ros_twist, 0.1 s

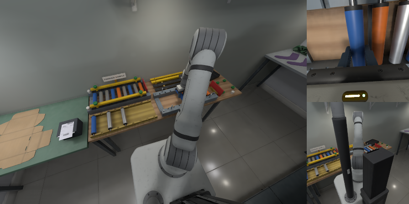R 496 -264 63, 0 0 -100, 5 -100 0, 31. Base. Camera -4 129 740, 59 -17 -79, -28 -96 0

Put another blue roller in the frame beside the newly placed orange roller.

twist: {linear: {x: 0.001, y: 0.000, z: -0.065}, angular: {x: 0.00, y: 0.00, z: 0.00}}
gripper: {position: 0.021}
cmd_vel: {linear: {x: 0.000, y: 0.000}, angular: {z: 0.00}}
